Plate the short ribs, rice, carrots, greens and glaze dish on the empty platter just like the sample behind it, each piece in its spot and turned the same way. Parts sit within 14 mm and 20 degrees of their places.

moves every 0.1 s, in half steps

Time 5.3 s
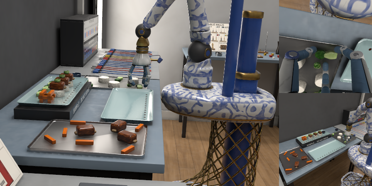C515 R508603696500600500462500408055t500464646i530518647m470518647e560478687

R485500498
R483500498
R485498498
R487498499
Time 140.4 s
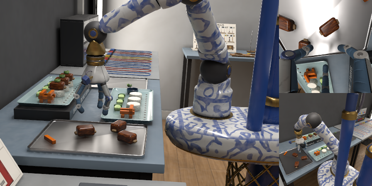C515 R466592547501600500429500571075t500454647i539523647m461523647e539494545

R417498406501558502500e450576437
R418500408498558501500
R421500413499554502500
R430500423499548502500
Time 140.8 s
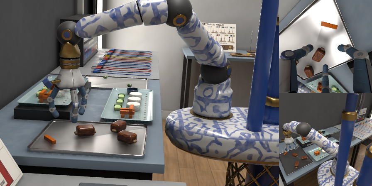C515 R449592528501600501463499593075t500454647i539523647m461523647e528511534

R450500445499536502500
R470500466498522501500
R486500485498510501500
hold
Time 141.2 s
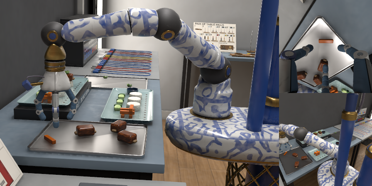C515 R442593519501600501481499598075t500454647i539523647m461523647e521519532

hold
hold
hold
R498512501
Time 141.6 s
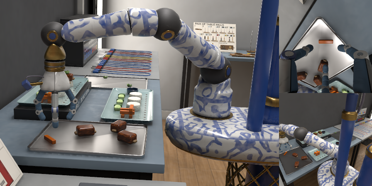C515 R442593519500600500481500598075t500454647i539523647m461523647e521519532

R497528503
R497538503499500502500
R499540502
R500538500
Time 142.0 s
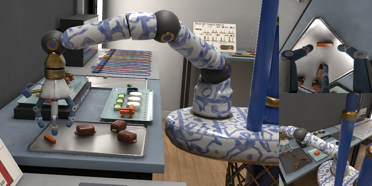C515 R441600520500600500481500598075t500454647i539523647m461523647e521521532

R499536498
R500528500
R500518500
R500508500
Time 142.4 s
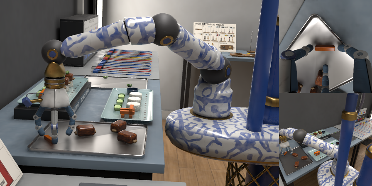C515 R441606520499600500481500598075t500454647i539523647m461523647e520523531

hold
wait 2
Rt500506500i495497500m505497500
Rt500511500i491495500m509495500
Rt500504499i495497499m505497499
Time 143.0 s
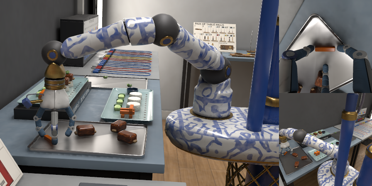C515 R441606519499600500481500598067t500459647i536521647m464521647e520523531

Rt500501500i499499500m501499500
Rt500501500m503498500
Rt500505500i496497500m504498500
Rt500508498i491495498m509495498
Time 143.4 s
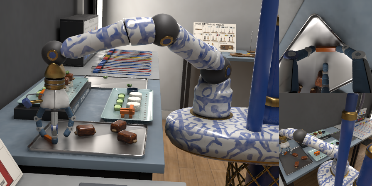C515 R441606519499600500481500598061t500462647i534520647m468518646e520523531

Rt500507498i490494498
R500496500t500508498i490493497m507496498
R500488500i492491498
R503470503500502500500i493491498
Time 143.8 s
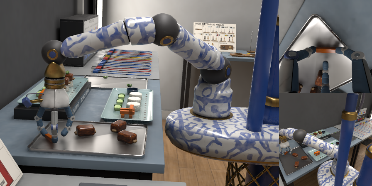C515 R441605519499600500481500598052t500463646i530521646m476514644e520523531

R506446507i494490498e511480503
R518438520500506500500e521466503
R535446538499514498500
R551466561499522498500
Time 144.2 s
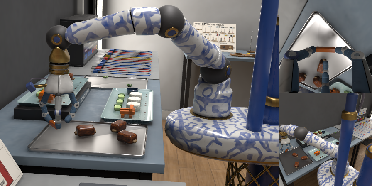C515 R445594524499600499486501599050t500464646i530520646m477513644e525515532

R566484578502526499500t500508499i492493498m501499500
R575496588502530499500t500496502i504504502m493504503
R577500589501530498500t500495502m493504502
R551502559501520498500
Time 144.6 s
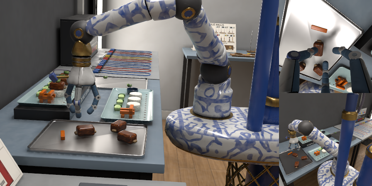C515 R459592541499600499506501600048t500467646i528516646m473516646e537502535

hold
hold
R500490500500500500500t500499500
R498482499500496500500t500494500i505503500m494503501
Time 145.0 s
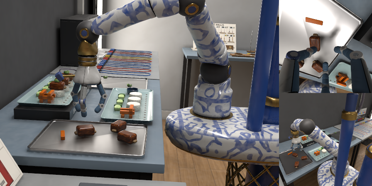C515 R462592543499600500510500600053t500465647i530518647m470517646e539500536

R487484489500486500500t500491500i508504500m492505501
R474492478500472500500i507504500m493504500
R460496465500454500500
R448496454500440500500
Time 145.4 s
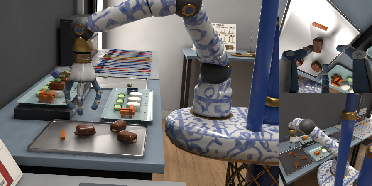C515 R457589539500600500490500600070t500457647i537521647m463521647e535502537

R439498448500434500500
R437500448500432500500
R444504453499438502500
R454510460499450502500
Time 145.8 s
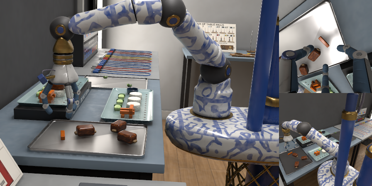C515 R444590528501600500446500584071t500457647i538522647m463522646e524511537

R471514477499468502500
R484516488498484501500
R497510495498494501500
hold
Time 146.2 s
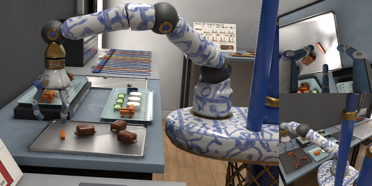C515 R440593525500600500433500574071t500457647i538522647m463522646e520515538

hold
hold
R500514500t500497500i502501500m498501500
R502528499
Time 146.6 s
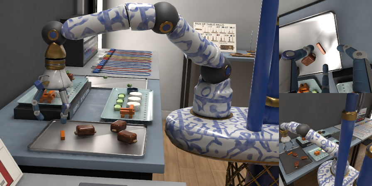C515 R441594525500600500433500574071t500456647i538522647m462522646e520515538

R502540501502500501500t500498500e500514485
R502542501e500516485
R502540499500500500500e497516488
R500536500
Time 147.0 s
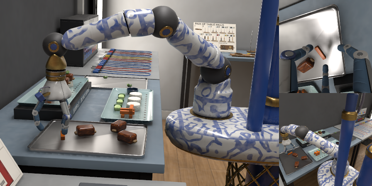C515 R441602525500600501433500574075t500454647i539523647m461523646e520518535

R500528500
R500520500
hold
hold
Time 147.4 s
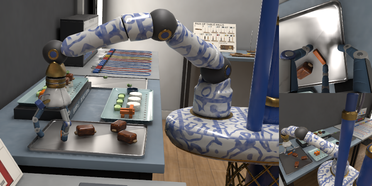C515 R441607525500600500433500574075t500454647i539523647m461523646e519520535

hold
Rt500503500i497499500m502499500
Rt500509500i493496500m507496500
Rt500502500i497499500m502499500
Rt500505499i493496499m507496499
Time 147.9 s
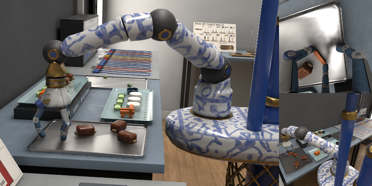C515 R441607525500600500433500574066t500459647i535520647m465520647e519520535

Rt500504500i497498500m503498500
Ri496497500m504498500
Rt500501500i499499500m501499500
Rt500503499i495497499m506496499
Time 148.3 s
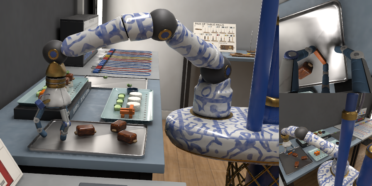C515 R441606525500600500433500574060t500461647i531518647m467520647e519520535

Rt500506498i491495497m510493497
Rt500507498
Rt500509498i492496498m509492497
R500492500t500509498m508491498
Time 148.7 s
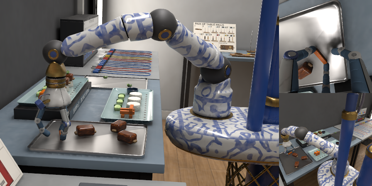C515 R441606525500600500433500574050t500462646i522513644m470520646e519520535

R502480501m507490498
R508458508500502500500i499499500
R515442519
R532444541500506500500
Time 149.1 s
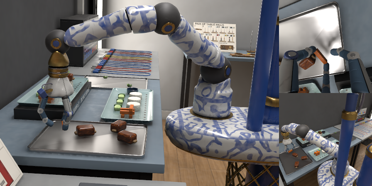C515 R443597528500600500434500575049t500463646i521512644m470520646e521515536

R550458565500508500500t500508499i501501501m505490498
R565476582500510500500t500507499i502501501
R572492593501512498500
R574500594501512498500t500506498i502501500m504491498e549446528
